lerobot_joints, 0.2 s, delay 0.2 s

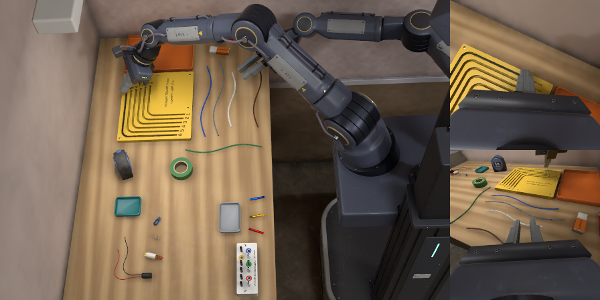R joints -34 101 67 44 -31 40 116, 317 483 893, -37 82 -44, 91 41 0, 20. L joints 45 43 -32 55 -19 44 -120, 281 837 888, -20 55 -81, 94 35 0, 0. Torso joints 461. Camera -838 413 2368, 52 7 -85, 1 -100 -8
{"right_j1.pos": -33.5, "right_j2.pos": 100.8, "right_j3.pos": 66.6, "right_j4.pos": 44.1, "right_j5.pos": -31.0, "right_j6.pos": 40.0, "right_j7.pos": 116.5, "right_grip.pos": 18, "left_j1.pos": 45.3, "left_j2.pos": 43.0, "left_j3.pos": -31.9, "left_j4.pos": 54.8, "left_j5.pos": -19.1, "left_j6.pos": 44.1, "left_j7.pos": -119.5, "left_grip.pos": 0, "t1.pos": 460.6}

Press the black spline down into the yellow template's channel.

{"right_j1.pos": -33.5, "right_j2.pos": 100.8, "right_j3.pos": 66.6, "right_j4.pos": 44.1, "right_j5.pos": -31.0, "right_j6.pos": 40.0, "right_j7.pos": 116.5, "right_grip.pos": 18, "left_j1.pos": 48.2, "left_j2.pos": 36.9, "left_j3.pos": -26.8, "left_j4.pos": 66.6, "left_j5.pos": -22.4, "left_j6.pos": 27.5, "left_j7.pos": -133.3, "left_grip.pos": 0, "t1.pos": 460.6}
